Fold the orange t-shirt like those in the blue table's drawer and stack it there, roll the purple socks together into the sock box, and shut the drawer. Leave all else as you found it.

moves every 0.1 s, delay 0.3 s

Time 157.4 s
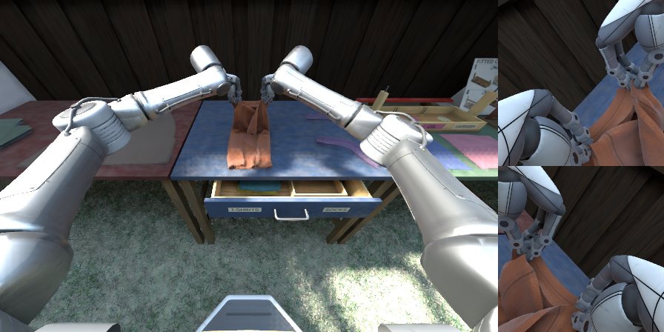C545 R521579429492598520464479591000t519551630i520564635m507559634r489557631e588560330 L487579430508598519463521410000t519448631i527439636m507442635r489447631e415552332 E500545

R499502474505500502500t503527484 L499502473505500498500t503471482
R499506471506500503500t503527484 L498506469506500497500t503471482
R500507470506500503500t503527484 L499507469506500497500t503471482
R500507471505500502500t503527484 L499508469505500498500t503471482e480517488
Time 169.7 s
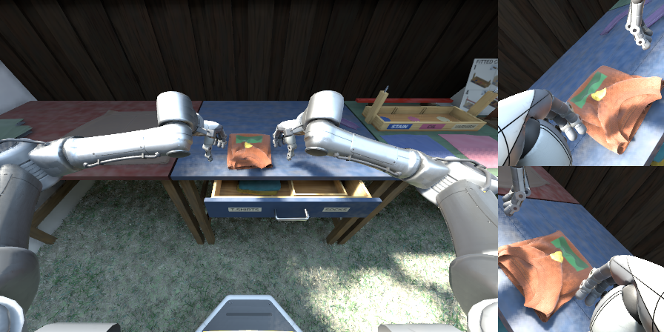C545 R533597369499600503466497594060t513514634i525589635m507590635r489590631e620574310 L472597368501600502465503406060t512487634i525412635m507411635r489410632e380562312 E500545

hold
B494500500
B482500500
B469501500
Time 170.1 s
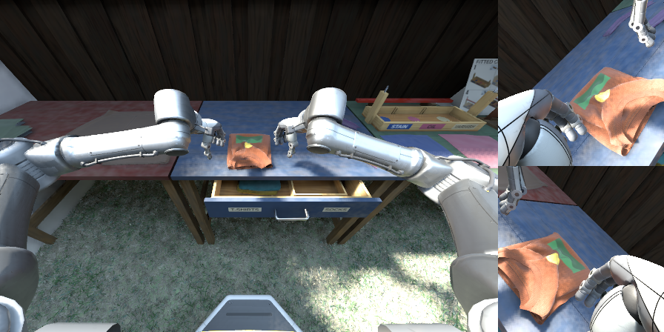C545 R534596370499600503467497594058t513514634i525588635m507588635r489589631e621574310 L471596369501600503465503406059t512487634i525412635m507411635r489411632e379562311 E500545

B457501500
B447501499
L500499499 B440501499
B435501500
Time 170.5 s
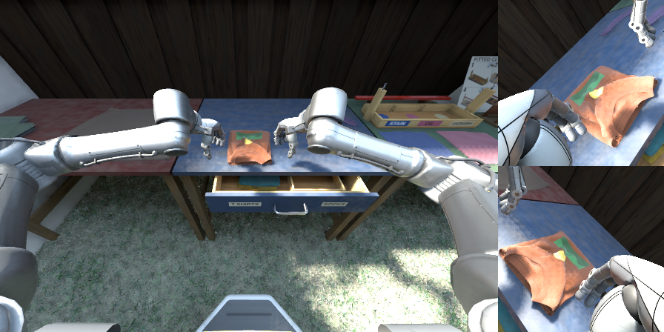C545 R534596369499600503467497594059t513513634i525589635m507588635r489589631e621574311 L471596368501600503465503406059t512487634i525412635m507411635r489411632e379562312 E500545

B433501500
B433502500
B437502499
B443501500
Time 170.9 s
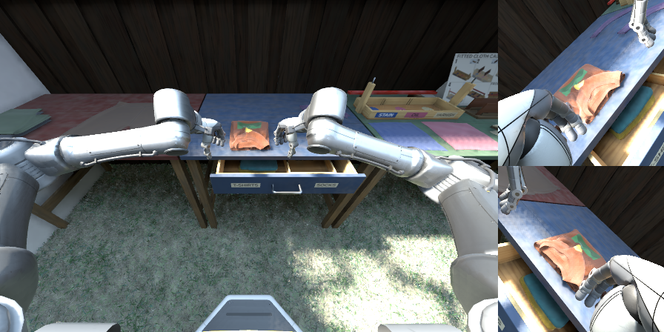C545 R534596369499600503467497594059t512513634i525589635m507588635r489589631e621574310 L471596368501600503465503406059t512487634i525412635m507411635r489411632e379562311 E500545

B452501500
B462501500
B475500499
B488500500
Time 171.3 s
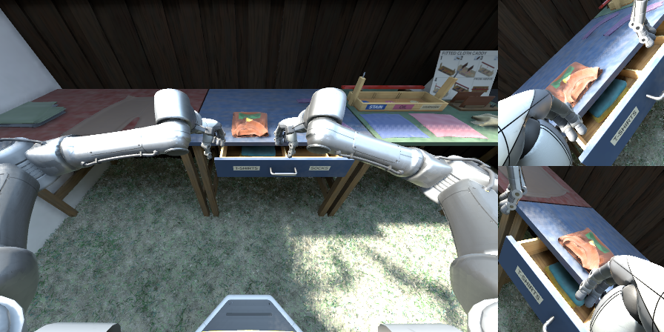C545 R534596370499600503467496594059t512513634i525589635m507588635r489589631e621574313 L471596369501600503465504406059t512487634i525412635m507411635r489411632e379562315 E500545

hold
hold
hold
hold
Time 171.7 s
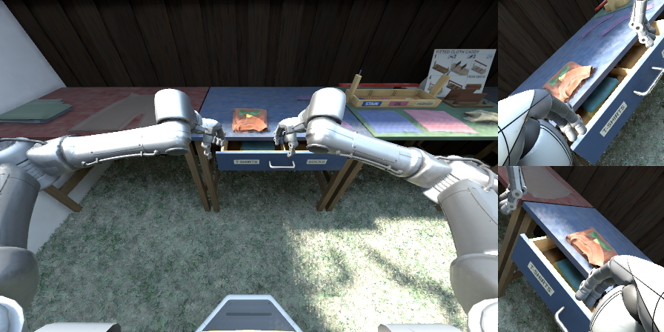C545 R534596371499600504467496594059t512513634i525589635m507588635r489589631e621574311 L471596370501600503465504406059t512487634i525412635m507411635r489411632e379562313 E500545

hold
hold
R500500500
hold
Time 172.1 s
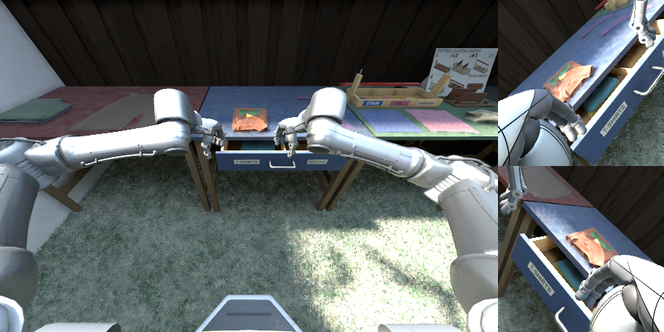C545 R534596370499600503467496594059t512513634i525589635m507588635r489589631e621574310 L471596369501600503465503406059t512487634i525412635m507411635r489411632e379562312 E500545

hold
hold
R502504500503501501500t500503500i500497500m500498500r500497500
R503510501507503501500t501505500i500495500m500495500r500494500
R505515501510504501500i500495500r500495500
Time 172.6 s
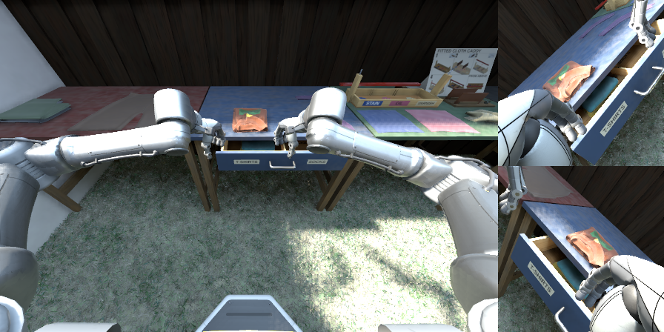C545 R534596370499600503467497594059t512513634i525589635m507588635r489589631e621574310 L471596369501600503465503406059t512487634i525412635m507411635r489411632e379562311 E500545

R505516501512504502500t501504500i500495500m500495500r500495500
R506518501513505502500t501504500i500495500m500495500r500495500
R507521501514506502500i500495500
R507523502515506503500t500503500i500497500m500497500
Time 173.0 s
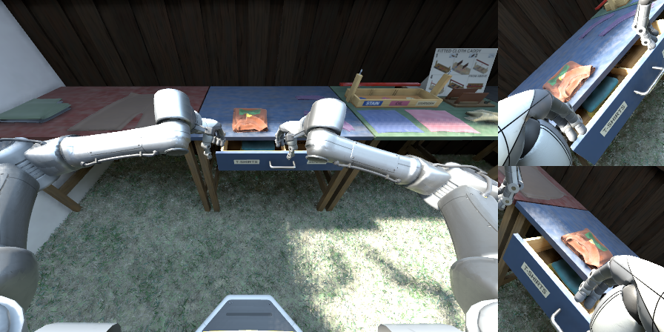C545 R535599371498599511470489595051t513517634i525584635m507584635r489584631e622579307 L471596369501600503465503406059t512487634i525412635m507411635r489411632e379562311 E500545

R507524503515506503500t500503500i500498500m500499500
R507524503516506503500t501511499i500494499m500497500
R507525502516506502500t500501500i501500500m500500501
R507525502516506502500i500501500e495535472
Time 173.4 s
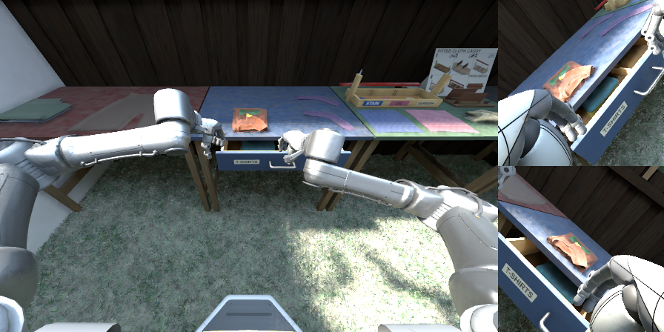C545 R537607373496595531478469593042t514521634i525579635m507579635r489580632e624591299 L471596369501600503465503406059t512487634i525412635m507411635r489411632e379562312 E500545

R506525503516506503500m500501500e493533472
R506524503516506503500e491532472
R506523502515506502500e489531473
R506522502514506502500e488527476
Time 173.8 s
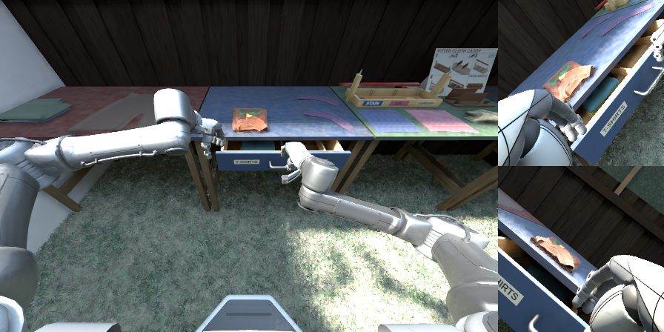C545 R540617375496586551487449585037t514525634i525577635m507578636r489580632e622606288 L471596369501600503465503406059t512487634i525412635m507411635r489411632e379562312 E500545

R506520503513505502500
R505517503511504502500
R504514502509503502500
R502508500506502501500
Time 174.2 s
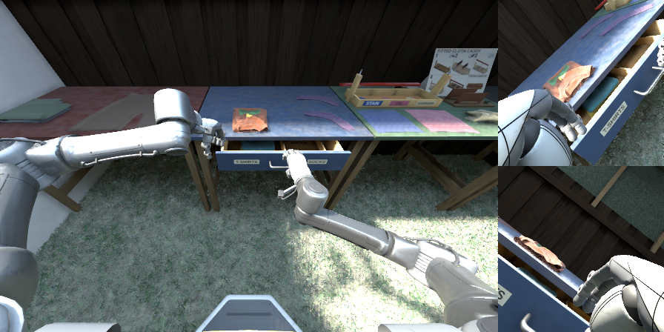C545 R543626377499574568496432573040t514523634i525578635m507579635r489580632e618618277 L471596369501600503465503406059t512487634i525412635m507411635r489411632e379562312 E500545

hold
hold
hold
R500504504t500503500i500497500m500497500r500496500
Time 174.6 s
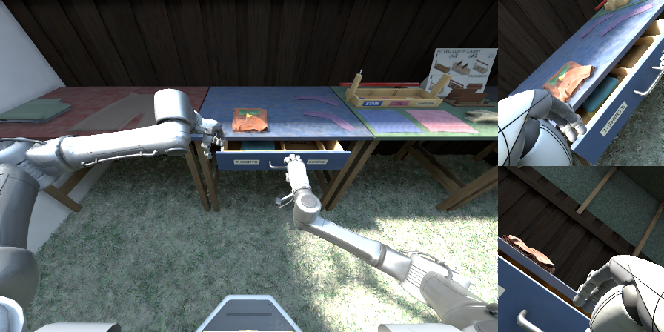C545 R544631378500565576500424565040t514523634i525578635m507579635r489580632e615624271 L471596369501600503465503406059t512487634i525412635m507411635r489411632e379562312 E500545

R500509509t501504500i500496500m500495500r500495500
R499513514t501504500i500496500
R499515516t501509498i500496499m500498499
R499517517t500499500i500499500m500499500
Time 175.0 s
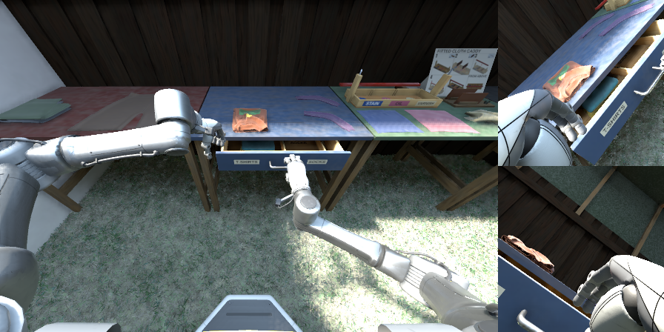C545 R544632378500564577500423564040t514523634i525578635m507579635r489580632e614624271 L471596369501600503465503406059t512487634i525412635m507411635r489411632e379562312 E500545

R499517517t499500500e492500511
R500516517t500508498i499495499m500497499
R500515516t500498501i500500501m500500501
R499513514t500501500i500499500m500499500
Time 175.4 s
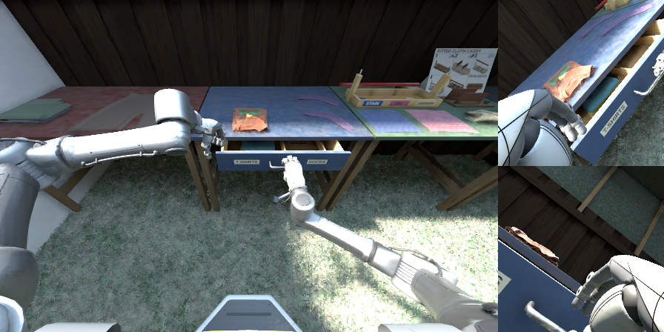C545 R544639386501564577500423564027t515530633i525573635m507574635r489575631e611626274 L471596369501600503465503406059t512487634i525412635m507411635r489411632e379562312 E500545

R499511511t499496502i501502501r500498500
R500507506t500502501i500497500m500496500r500495500
R500503501t500503501i500496500m500495500r500495500
R500501499t501505500i500495500r500495500
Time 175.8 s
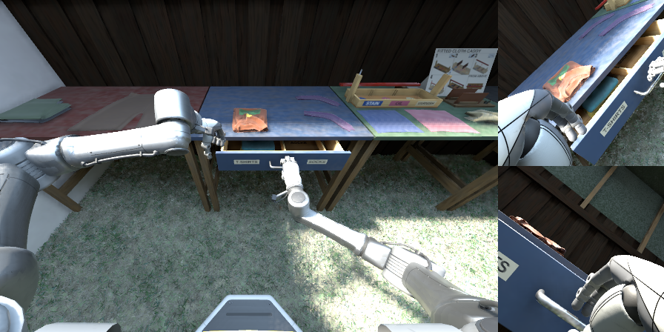C545 R544646393501564577500423564027t515529633i524572635m507573635r489575631e607626278 L471596369501600503465503406059t512487634i525412635m507411635r489411632e379562312 E500545

Rt501505500i500495500m500495500r500495500
Rt501505500i500495500m500495500r500495500
Rt501504500i500495500m500495500r500499500
R501500499t501505500i500494500m500497500
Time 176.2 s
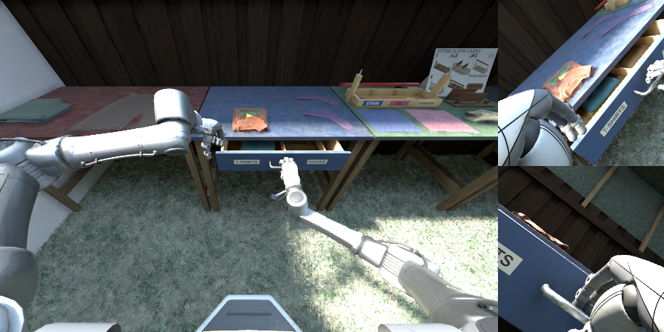C545 R544648394500564577500423564022t515531635i525569635m507569635r489570632e606626279 L471596369501600503465503406059t512487634i525412635m507411635r489411632e379562312 E500545

Rt501505500i500500499m500500499
Ri500500499m500501499
Rt501505500
Rt501504500
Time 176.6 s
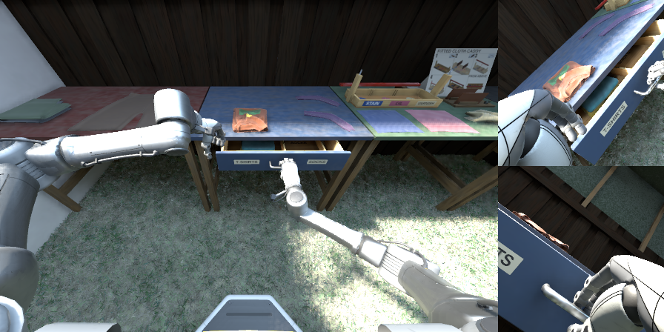C545 R544648394500564577500423564011t516538634i525564636m507564636r489568632e606626279 L471596369501600503465503406059t512487634i525412635m507411635r489411632e379562312 E500545

R500498497t501504500
R500498491t500505498i499496499m500498500r500498499
R500499485t502517492i498489496m499494498r500496498
R500499480t503529484i497481492m499490495r500493498
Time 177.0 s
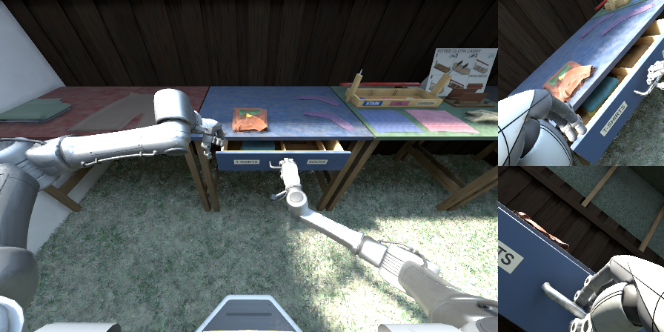C545 R544648394500564577500423564006t517543635i525565635m507566635r489568632e606626279 L471596369501600503465503406059t512487634i525412635m507411635r489411632e379562312 E500545

R500498478t504534480i497477490m499488494r500493498e507501489
R500498476t504532481i497479491m500491496e508501488
R499496474t503530482i496481492r500494498e507502486
R499495471t503530483m500496499e507503483
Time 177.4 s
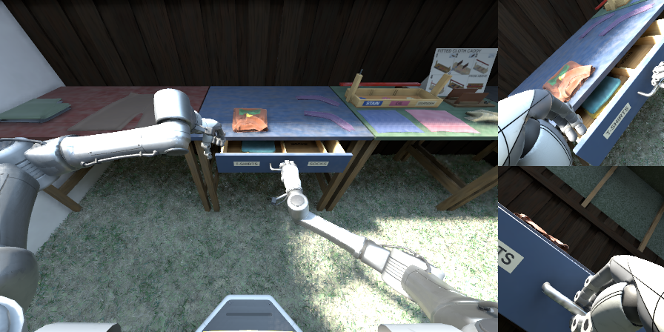C545 R544649390501564577500423564000t518548632i525563635m506563635r489567631e607627275 L471596369501600503465503406059t512487634i525412635m507411635r489411632e379562311 E500545

R499495470t503530483e507503483
R499495470t503530482i498481491
R500495470t503531482
R499495470t503531482m500496498
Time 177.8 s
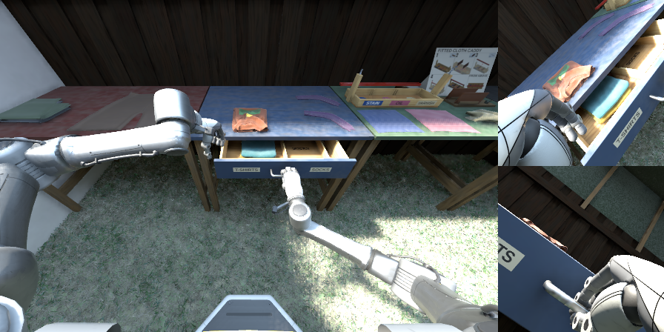C545 R544649381500564577500423564000t519551631i524560634m506559633r489564631e610628269 L471596369501600503465503406059t512487634i525412635m507411635r489411632e379562311 E500545

R498495470t503532481i492484492
R498495472t503532481i491485493m500495497e506500485
R498495473t503531482i492484493e507499487
R499495475t503531482e506499486
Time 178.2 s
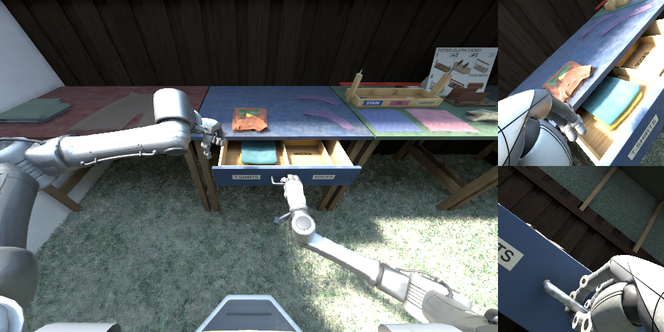C545 R544649368501564577501423564000t519551632i531557633m506557633r489562630e613629260 L471596369501600503465503406059t512487634i525412635m507411635r489411632e379562311 E500545

R499495477t503531482i495482492e504500486
R499495479t503531482e503500488
R499495482t503531482i496481491
R499495485t503532482
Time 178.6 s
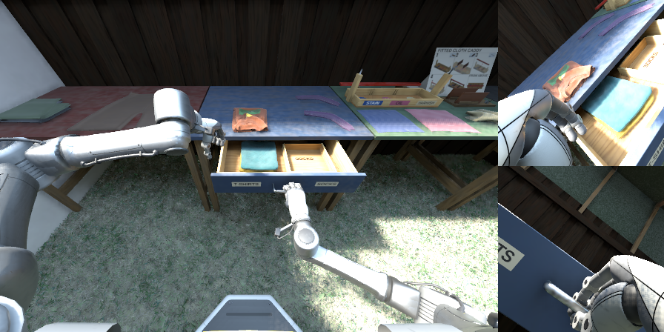C545 R544649358501564577500423564000t519551632i527559634m506557632r489562630e615629254 L471596369501600503465503406059t512487634i525412635m507411635r489411632e379562311 E500545

R498495487t503532481
R498495487t503532481m500495497
R498495486t503532482r500498500
R498495486t503532481m500495498
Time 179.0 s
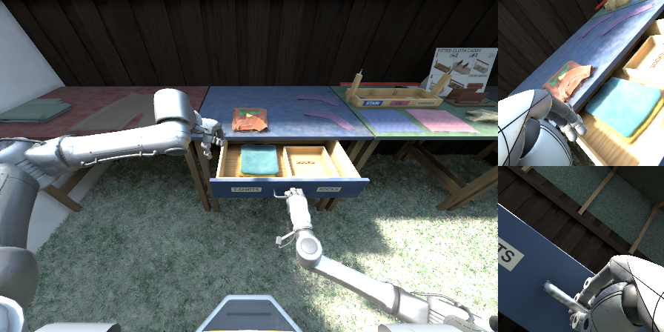C545 R544649351500564577500423564000t519551632i528558634m506557632r489562630e617630249 L471596369501600503465503406059t512487634i525412635m507411635r489411632e379562311 E500545

R498495487t503532481
R498495487t503533481i491482491r500498499
R498495487t504533482
R498495486t504532481i492481490e503498496
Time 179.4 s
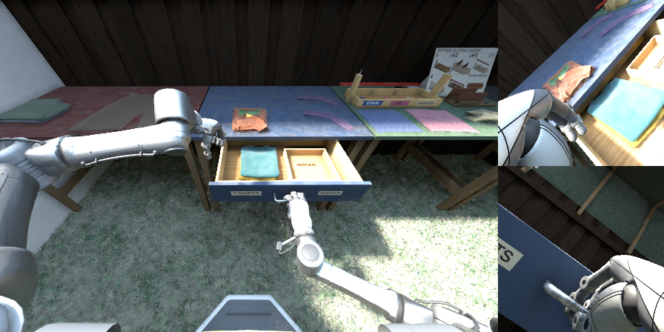C545 R544649347501564577501423564000t519550632i530557634m507556632r489561630e617630245 L471596369501600503465503406059t512487634i525412635m507411635r489411632e379562311 E500545

R499495488t504533481
R499495492t504533481m499495497
Rt504532481
Rt504532481r500498500
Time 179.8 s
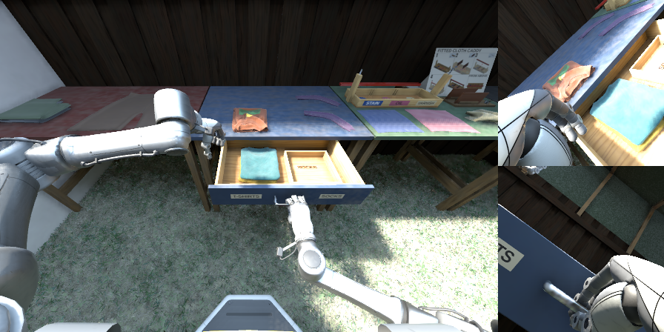C545 R544649342501564577501423564000t519550632i525559634m507556632r489561630e618630242 L471596369501600503465503406059t512487634i525412635m507411635r489411632e379562311 E500545

Rt504532481
R499495497t504532481
R499496495t503532481r500497499
R499496492t503532481i496479489
R499497491t503532481
R499497492t503532482
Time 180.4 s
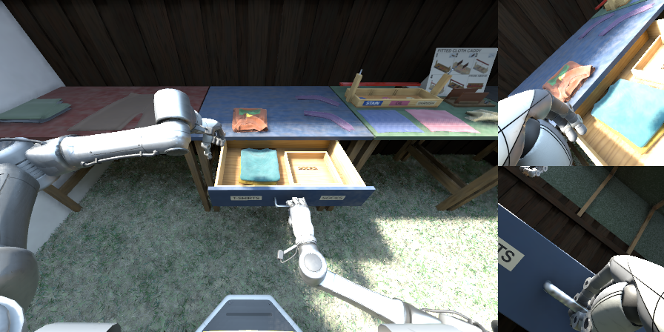C545 R544649341500564577500423564000t519550632i525558634m506556632r489561631e619629242 L471596369501600503465503406059t512487634i525412635m507411635r489411632e379562311 E500545

R499497495t503532482
Rt503532482
Rt503532482m500494497
Rt503532482
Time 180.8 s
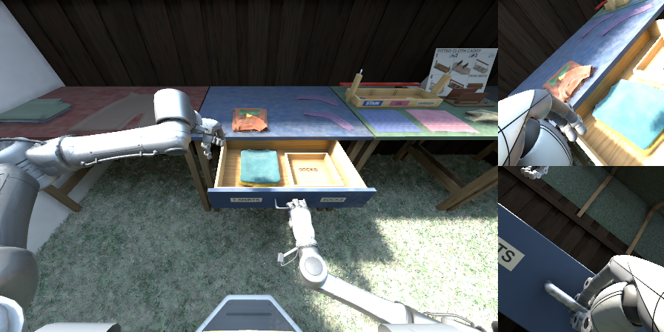C545 R544649339500564577500423564000t519551632i524559634m506556632r489561631e619629240 L471596369501600503465503406059t512487634i525412635m507411635r489411632e379562312 E500545

R499497497t503532482
R499497495t503532482
R499497493t502532482
R499497492t502531482i496478489
R499497492t502532482
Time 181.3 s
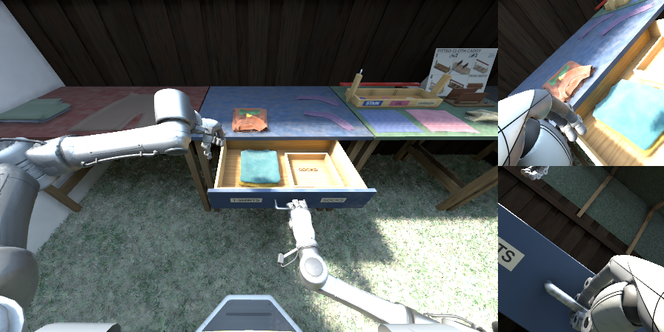C545 R543649338500564577500423564000t519551632i524559634m507556632r489561631e619629240 L471596369501600503465503406059t512487634i525412635m507411635r489411632e379562312 E500545

Rt502532482
Rt502531482i495478488
Rt502531482
Rt502531482
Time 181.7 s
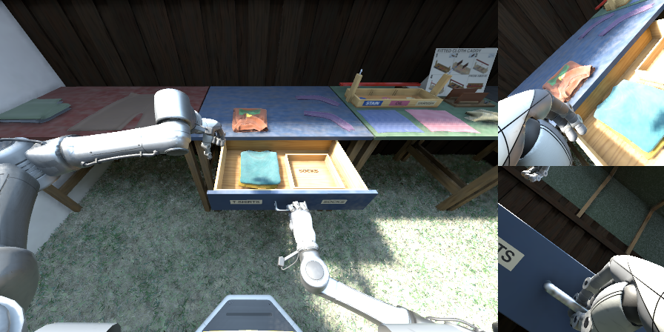C545 R544649336500564577500423564000t519551632i526558634m507556632r489561631e619629238 L471596369501600503465503406059t512487634i525412635m507411635r489411632e379562312 E500545

R499497497t502532482
R499497495t504534479m499494496
R499497493t504534479
R499497491t504534480m499493496
R499497491t504533480i497477488
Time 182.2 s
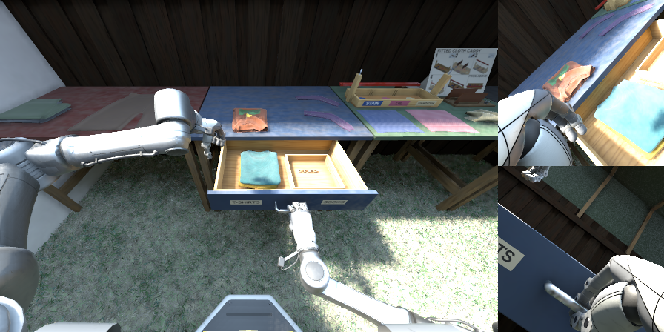C545 R543649336500564577500423564000t519551632i524559634m507556632r489561631e619629238 L471596369501600503465503406059t512487634i525412635m507411635r489411632e379562312 E500545

Rt504533480i497479490m500494497r500495498
Rt504533480
Rt504533480
Rt504532480
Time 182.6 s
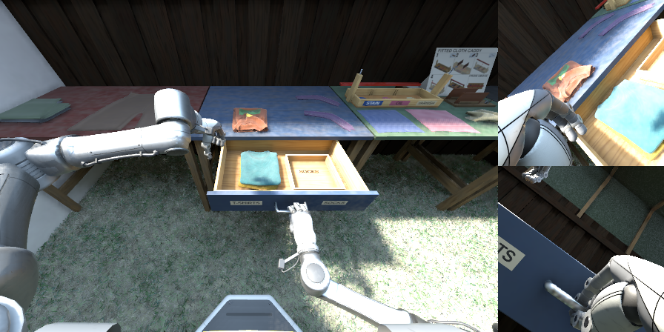C545 R544649335500564577500423564000t519552632i524560634m505556633r489562631e619629236 L471596369501600503465503406059t512487634i525412635m507411635r489411632e379562311 E500545

R499496493t504532481
R499495497t504532481
R498494500t502522489i498485494m500496498r500496499
Rt501506498i500497499m500499500r500499500
Rt500501499i500501500m500501500r500501500
Rt500501499i499502500m500502500r500502500
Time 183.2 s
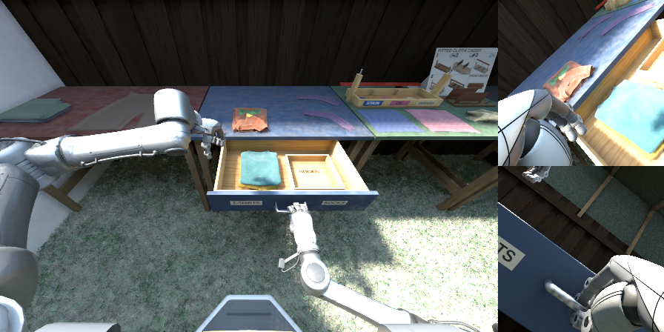C545 R544649335500564577500423564000t519551632i524560635m506556633r489561631e619629237 L471596369501600503465503406059t512487634i525412635m507411635r489411632e379562311 E500545

Rt500502499i499502500m500502500r500502500
Rt501503498i500502500m500502500r500502500
Rt500501498i500504500m500504500r500504500
Rt499492499i500508500m500509500r500507500
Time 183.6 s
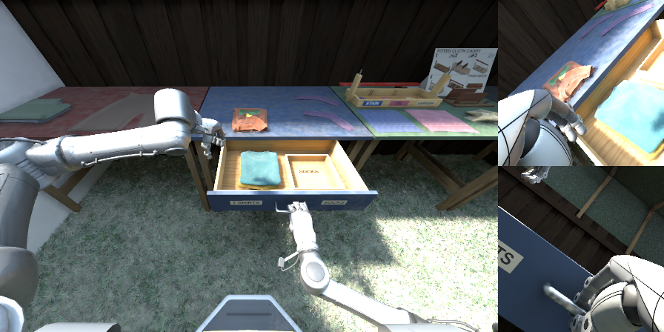C545 R543649336500564577500423564000t518547634i525561635m506558633r489562631e619629238 L471596369501600503465503406059t512487634i525412635m507411635r489411632e379562312 E500545

Rt498485500i500511501m500514501r500510500
Rt496478500i500512501m500514502r500511500
Rt497484501i500510500m500511501r500510500
Rt499492501m500505501r500505500
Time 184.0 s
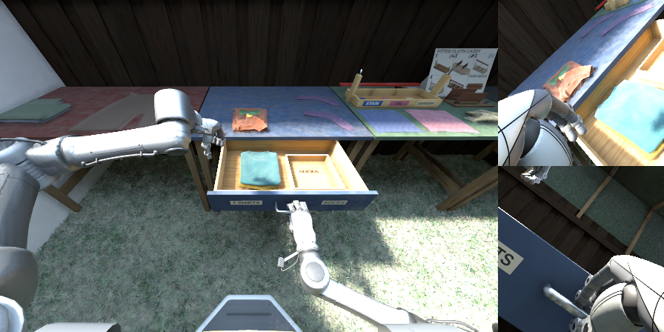C545 R543648336500564577500423564004t518544633i524565635m506563633r489567631e619629238 L471596369501600503465503406059t512487634i525412635m507411635r489411632e379562312 E500545

Ri500502500m500501500r500501500
Ri500499500
hold
hold
